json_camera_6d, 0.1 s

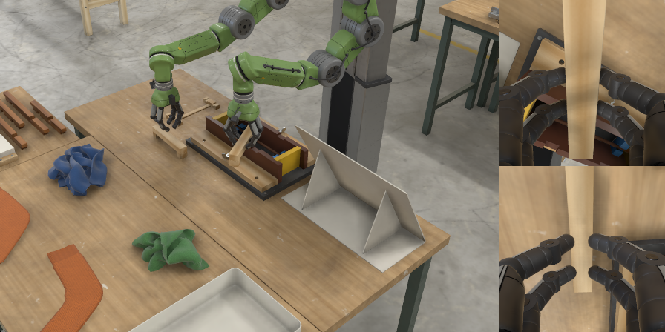R -282 -145 2160, 0 80 60, 78 -37 50, 12, tips 19 -14 146, 18 14 146, -18 14 146, -18 -14 147. L -18 -78 1928, 0 81 59, -94 -20 28, 24, tips 19 20 146, 18 -20 145, -18 -19 145, -18 20 145. Base. Camera 1273, 1 -80 -60
{"right": {"position": [-0.282, -0.145, 2.160], "rotation": [-0.622, -0.468, 0.628, 0.783, -0.375, 0.496], "gripper": 0.012, "thumb": [0.019, -0.014, 0.146], "index": [0.018, 0.014, 0.146], "middle": [-0.018, 0.014, 0.146], "ring": [-0.018, -0.014, 0.147]}, "left": {"position": [-0.018, -0.078, 1.928], "rotation": [-0.344, 0.552, -0.760, -0.939, -0.204, 0.277], "gripper": 0.024, "thumb": [0.019, 0.020, 0.146], "index": [0.018, -0.020, 0.145], "middle": [-0.018, -0.019, 0.145], "ring": [-0.018, 0.020, 0.145]}, "base": [0.000, 0.000, 0.000]}

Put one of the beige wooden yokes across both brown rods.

{"right": {"position": [-0.282, -0.145, 2.158], "rotation": [-0.621, -0.471, 0.627, 0.784, -0.369, 0.499], "gripper": 0.012, "thumb": [0.019, -0.014, 0.146], "index": [0.018, 0.015, 0.146], "middle": [-0.018, 0.014, 0.146], "ring": [-0.018, -0.014, 0.147]}, "left": {"position": [-0.021, -0.119, 1.983], "rotation": [-0.479, 0.525, -0.704, -0.878, -0.289, 0.382], "gripper": 0.009, "thumb": [0.019, 0.000, 0.137], "index": [0.018, 0.009, 0.132], "middle": [-0.018, 0.011, 0.130], "ring": [-0.018, -0.010, 0.131]}, "base": [0.000, 0.000, 0.000]}
